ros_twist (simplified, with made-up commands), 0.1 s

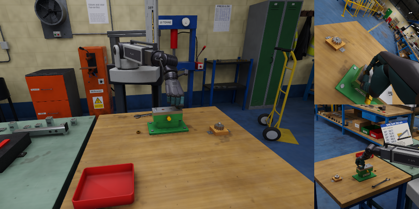R 564 391 93, -1 -1 -100, 94 35 -2, 0, tips 17 33 104, 18 61 104, 7 33 78, -8 29 71, -16 30 61. Base. Camera 1295 414 394, -92 -15 -36, -15 99 -2

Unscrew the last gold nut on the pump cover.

twist: {linear: {x: 0.001, y: 0.012, z: 0.001}, angular: {x: -0.02, y: 0.00, z: 1.94}}
gripper: {position: 0.000}
thumb: {thumb_x: 0.000, thumb_y: 0.000, thumb_z: 0.000}
index: {index_x: 0.000, index_y: 0.000, index_z: 0.000}
middle: {middle_x: 0.000, middle_y: -0.001, middle_z: -0.012}
ring: {ring_x: 0.000, ring_y: -0.003, ring_z: -0.011}
little: {little_x: 0.000, little_y: 0.000, little_z: 0.000}
cmd_vel: {linear: {x: 0.000, y: 0.000}, angular: {z: 0.00}}
